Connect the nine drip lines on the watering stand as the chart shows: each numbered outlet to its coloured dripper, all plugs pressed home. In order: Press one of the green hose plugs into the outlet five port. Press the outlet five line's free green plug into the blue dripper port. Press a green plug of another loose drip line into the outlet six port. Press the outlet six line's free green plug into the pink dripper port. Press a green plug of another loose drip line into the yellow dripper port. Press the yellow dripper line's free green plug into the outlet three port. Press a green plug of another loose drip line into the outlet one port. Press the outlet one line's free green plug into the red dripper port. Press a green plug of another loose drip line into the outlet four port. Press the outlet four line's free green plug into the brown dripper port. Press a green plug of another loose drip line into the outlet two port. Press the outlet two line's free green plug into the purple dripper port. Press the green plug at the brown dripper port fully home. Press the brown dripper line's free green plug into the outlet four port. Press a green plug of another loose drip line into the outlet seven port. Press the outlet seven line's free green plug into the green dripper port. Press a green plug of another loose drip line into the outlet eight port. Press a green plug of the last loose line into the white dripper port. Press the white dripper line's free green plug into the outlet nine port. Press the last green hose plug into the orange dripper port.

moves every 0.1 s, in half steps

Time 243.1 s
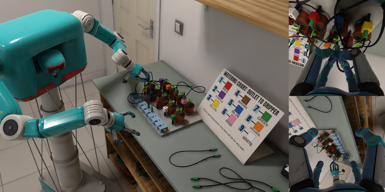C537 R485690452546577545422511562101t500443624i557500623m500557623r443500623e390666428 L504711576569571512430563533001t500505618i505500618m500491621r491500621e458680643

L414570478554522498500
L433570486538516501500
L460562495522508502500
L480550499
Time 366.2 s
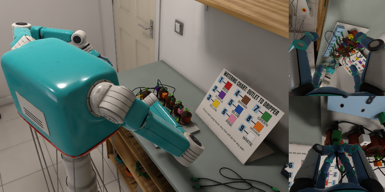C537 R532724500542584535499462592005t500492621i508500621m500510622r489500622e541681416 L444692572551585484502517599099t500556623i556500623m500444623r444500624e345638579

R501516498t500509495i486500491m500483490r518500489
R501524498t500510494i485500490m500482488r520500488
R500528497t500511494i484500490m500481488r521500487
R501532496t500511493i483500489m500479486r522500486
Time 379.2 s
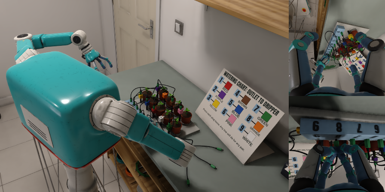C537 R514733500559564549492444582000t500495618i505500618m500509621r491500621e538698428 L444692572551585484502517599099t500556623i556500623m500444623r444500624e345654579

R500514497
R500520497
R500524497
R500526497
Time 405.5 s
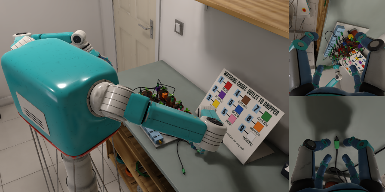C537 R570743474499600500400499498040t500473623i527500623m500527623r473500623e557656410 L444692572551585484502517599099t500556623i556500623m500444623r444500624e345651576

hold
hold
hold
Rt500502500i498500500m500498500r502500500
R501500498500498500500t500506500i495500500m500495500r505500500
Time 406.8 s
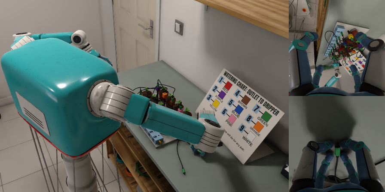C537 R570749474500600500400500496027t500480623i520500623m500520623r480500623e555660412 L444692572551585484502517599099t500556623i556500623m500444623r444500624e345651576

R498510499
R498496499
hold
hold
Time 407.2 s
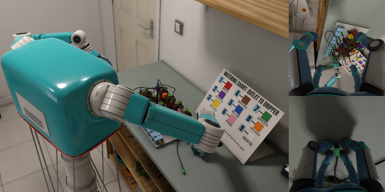C537 R570749474500600500400500496027t500480623i520500623m500520623r480500623e555660412 L444692572551585484502517599099t500556623i556500623m500444623r444500624e345651576

hold
R498498499
hold
R501498498t500502499i497500499m500497499r503500499
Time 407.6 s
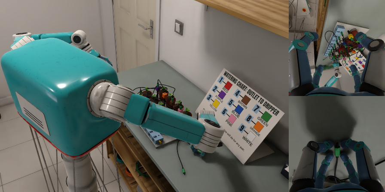C537 R570749474500600500400500496027t500480623i520500623m500520623r480500623e555660412 L444692572551585484502517599099t500556623i556500623m500444623r444500624e345651576

R503496497500502500500t500505498i493500497m500493497r507500497
hold
R500498497i495500498
Rt500502499m500497499
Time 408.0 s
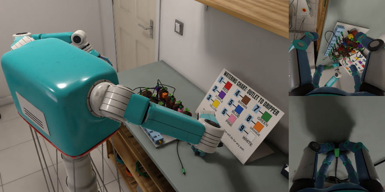C537 R570749474500600500400500496019t500484622i515500621m500516621r484500621e555659412 L444692572551585484502517599099t500556623i556500623m500444623r444500624e345651576

Rr503500499
R500498500m500497499
Rt500501500
Rt500500501i500500501m500498500r502500500
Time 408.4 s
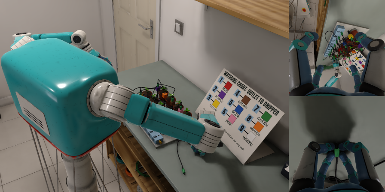C537 R571749474500600500400500496018t500485622i514500621m500516621r484500621e555660412 L444692572551585484502517599099t500556623i556500623m500444623r444500624e345651576

hold
hold
R506498492t500500499i499500499m500498499
R514496483502500501500
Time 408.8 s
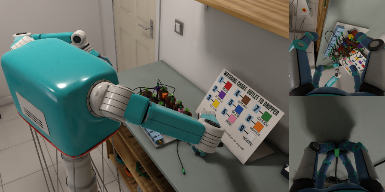C537 R571749473500600500400500496019t500484622i515500622m500516622r484500622e555659412 L444692572551585484502517599099t500556623i556500623m500444623r444500624e345651576

R523496472r502500499
R530498467500502500500
R528498469t500501500
R527496473
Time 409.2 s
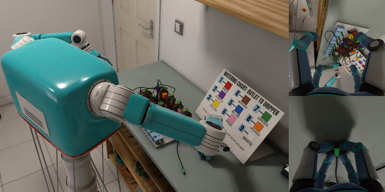C537 R577748467500600500400500497019t500484622i515500621m500516622r484500622e556658408 L444692572551585484502517599099t500556623i556500623m500444623r444500624e345651576

R521496478
R514498483
R508498491500502500500
hold
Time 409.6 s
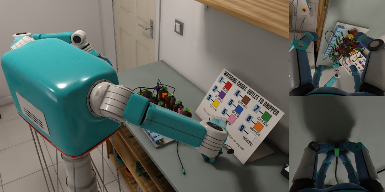C537 R580748464500600500400500498019t500484622i515500621m500516622r484500622e556658406 L444692572551585484502517599099t500556623i556500623m500444623r444500624e345651576

hold
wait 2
R498496499498498499500m500499499r501500499
R498490499m500499500r501500500
R498482499t500499500i501500500m500501500r499500500
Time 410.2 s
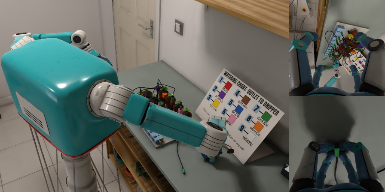C537 R580748464500600500400500497019t500484622i515500621m500516622r484500622e556657406 L444692572551585484502517599099t500556623i556500623m500444623r444500624e345651576

R497476500495500496500t500497500i503500500m500502500r498500500
R496476502489500488500t500496500i504500500m500504500r496500500
R495480503475500474500t500495500i505500500m500505500r495500500
R491484505464500465500t500493501i508500502m500508501r492500501
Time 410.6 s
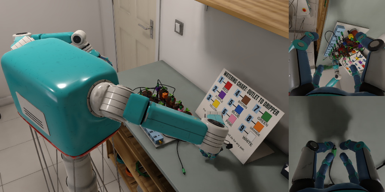C537 R580744464510599490401510497026t500480622i518500621m500519622r481500622e557655408 L444691572551585484502517599099t500556623i556500623m500444623r444500624e345651576

R491488508459500458500t500494501i508500502m500507501
R491492508460502457500t500495501r495500501
R491494508462502461500i504500501
R492496506466500466500
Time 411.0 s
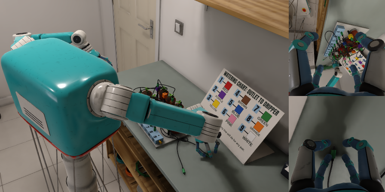C537 R579742465538585463408537490038t500474623i525500623m500525623r474500623e556658422 L444692572551585484502517599099t500556623i556500623m500444623r444500624e345651576

R493498505475500474500m500501500r499500500
R493498502483500480500
R494498501490500490500
hold
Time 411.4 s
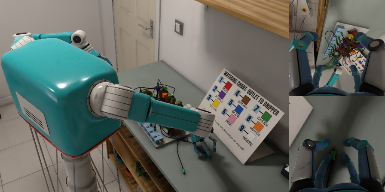C537 R578741466550572452414549484040t500474623i526500623m500526623r474500623e553662431 L444692572551585484502517599099t500556623i556500623m500444623r444500624e345651576

R500498500
hold
R499498502500502500500
R499498517500512500500
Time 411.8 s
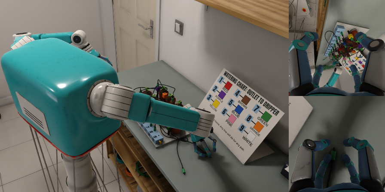C537 R578741466550572452414549484040t500474623i526500623m500526623r474500623e552662431 L444692572551585484502517599099t500556623i556500623m500444623r444500624e345651576

R497498532500520500500
R495498525500516500500
hold
hold
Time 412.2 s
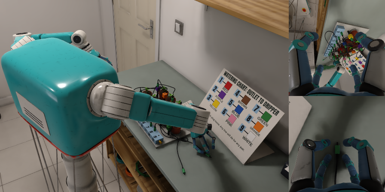C537 R578741471545572447413549493040t500474623i526500623m500526623r474500623e550664437 L444692572551585484502517599099t500556623i556500623m500444623r444500624e345651576

hold
R500502500t500504500i496500500m500497500r504500500
R500508500t500505500i495500500m500496500r505500500
R498516499i495500500m500496500r505500500
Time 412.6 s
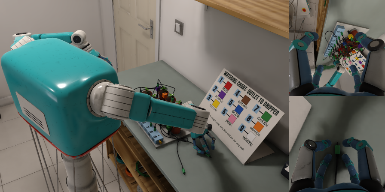C537 R578742471545572447413549493035t500476623i524500623m500525623r476500623e549664438 L444692572551585484502517599099t500556623i556500623m500444623r444500624e345651576

R500520497t500504500i495500500m500496500r505500500
R498520499t500501500i499500500m500499500r501500500
R498514499t500504499i494500498m500494499r506500498
Rt500501500i499500500m500497500r501500500
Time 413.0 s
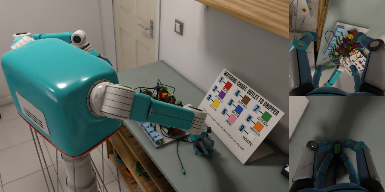C537 R578746471545572447413549493027t500480623i520500623m500520622r481500623e548667439 L444692572551585484502517599099t500556623i556500623m500444623r444500624e345651576

Rt500503499i496500498m500498499r503500499
R501500498t500504499i494500498m500497499r505500499
Rt500500501i501500501m500502502r498500502
R498500499
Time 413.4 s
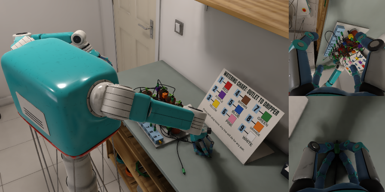C537 R578747470545572447413549493020t500483622i515500621m500516621r485500622e547667439 L444692572551585484502517599099t500556623i556500623m500444623r444500624e345651576

R498502499m500505503r495500502
R498508499t500499500
R500498500i501500500m500506503r494500502
Rm500507503r493500502
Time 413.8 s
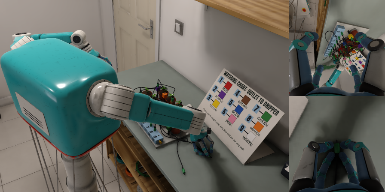C537 R578747471545572447413549493022t500481623i519500623m500516622r484500622e547667439 L444692572551585484502517599099t500556623i556500623m500444623r444500624e345651576

Rm500508503r493500502
R498500499
Rr494500502
Rm500508502r494500502
Rt500501500i499500500m500501501r498500501
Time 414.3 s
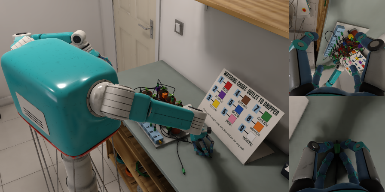C537 R578746471545572447413549493023t500481623i519500623m500517623r482500623e548667439 L444692572551585484502517599099t500556623i556500623m500444623r444500624e345651576

R497504500t500507497i490500495m500491496r509500496
R496506499t500513493i481500490m500482490r518500491
R497508497t500518490i474500484m500474484r525500485
Rt500512493i483500490m500481488r518500489
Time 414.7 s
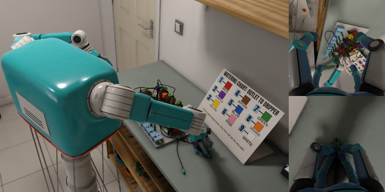C537 R577748471545572447413549493005t500492618i506500617m500510619r489500620e547667439 L444692572551585484502517599099t500556623i556500623m500444623r444500624e345651576

R498500499t500509495i485500491m500479486r521500486
R500502500t500510494i484500489m500478484r523500484
Ri483500489
Rm500477484r523500484
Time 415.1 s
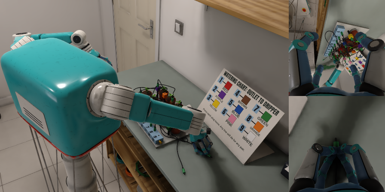C537 R577748471545572447413549493002t500494617i506500617m500509620r489500620e547668440 L444691572551585484502517599099t500556623i556500623m500444623r444500624e345651576

R498500499502500501500t500510494
R498496499
R501486498i482500488m500477483r524500483
R501474498t500511493
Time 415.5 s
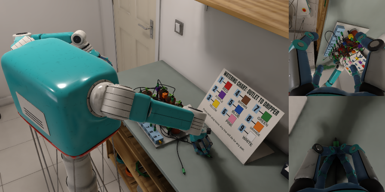C537 R577747471544572447413549493001t500494618i505500617m500508620r490500620e547667439 L444692572551585484502517599099t500556623i556500623m500444623r444500624e345651576

R500464500i482500487m500476482
R498464499r525500483
R498478499i481500487
Rr525500482
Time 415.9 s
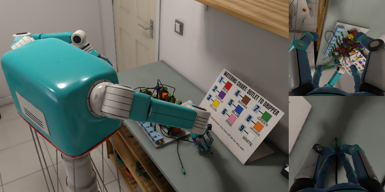C537 R577741471545572447413549494001t500494618i505500618m500508621r490500621e550664437 L444692572551585484502517599099t500556623i556500623m500444623r444500624e345651576

R498498499t500512492
Rm500475481
R496490499i481500486
R486468499
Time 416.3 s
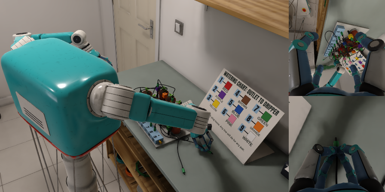C537 R577741471544572447413549493000t500494619i505500618m500508621r490500621e550664437 L444692572551585484502517599099t500556623i556500623m500444623r444500624e345651576

R471450497508504494500
R450444495531514479500
R434448492554524467500
R427454491563530464500
